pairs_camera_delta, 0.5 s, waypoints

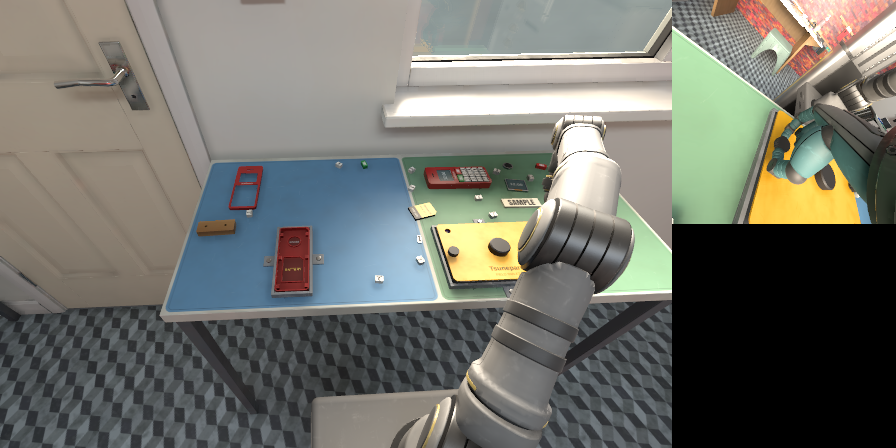R 405 51 635, 0 67 74, -22 72 -65, 7, tips 15 25 91, 16 52 92, 5 38 53. Base. Head -3 48. Camera 1328, 0 -67 -74

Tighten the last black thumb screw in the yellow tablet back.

position x=+2 y=+1 z=-1 rotation rx=+0.2 ry=-39.3 rz=-43.6 grip=+6 thumb thumb_x=+0 thumb_y=-4 thumb_z=+0 index index_x=+0 index_y=+3 index_z=+0 middle middle_x=+0 middle_y=+0 middle_z=+0 | base forward=+0 left=+0 turn_left=+0.0 | head pan=-0.2 tilt=+0.0
